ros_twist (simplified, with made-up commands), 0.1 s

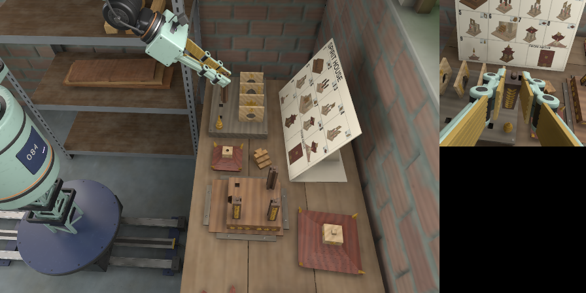R 760 181 269, 75 1 -67, 1 -100 -1, 23. Camera 812 -578 941, -5 59 -81, 100 6 -2

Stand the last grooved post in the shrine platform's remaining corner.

twist: {linear: {x: 0.049, y: -0.230, z: 0.036}, angular: {x: 0.00, y: 0.00, z: 0.00}}
gripper: {position: 0.000}
